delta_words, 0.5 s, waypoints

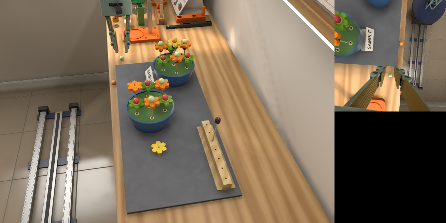R -199 734 1131, 0 100 -3, -100 -1 -10, 30. Camera 1648, 1 71 70, 100 -1 0

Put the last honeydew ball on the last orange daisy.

R left 12 down 60 away 48 tipaway 1
